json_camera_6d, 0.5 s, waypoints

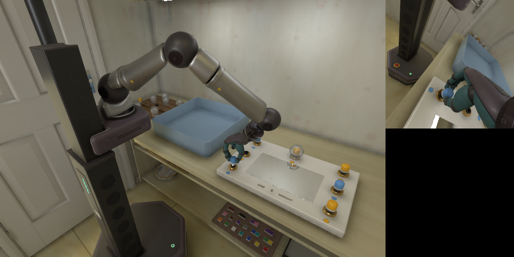R 163 122 833, 5 87 49, -74 -30 60, 17, tips 14 29 124, 23 60 125, 6 63 125, -10 43 56, -22 42 51. Base. Camera 606, -5 -87 -49
{"arm": {"position": [0.163, 0.122, 0.833], "rotation": [-0.669, 0.398, -0.628, -0.741, -0.297, 0.602], "gripper": 0.017, "thumb": [0.014, 0.029, 0.124], "index": [0.023, 0.060, 0.125], "middle": [0.006, 0.063, 0.125], "ring": [-0.010, 0.043, 0.056], "little": [-0.022, 0.042, 0.051]}, "base": [0.000, 0.000, 0.000]}

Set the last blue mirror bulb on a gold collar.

{"arm": {"position": [0.164, 0.121, 0.835], "rotation": [-0.991, -0.017, 0.136, 0.126, -0.496, 0.859], "gripper": 0.003, "thumb": [0.015, 0.049, 0.118], "index": [0.022, 0.051, 0.122], "middle": [0.005, 0.053, 0.121], "ring": [-0.010, 0.043, 0.055], "little": [-0.021, 0.041, 0.052]}, "base": [0.000, 0.000, 0.000]}
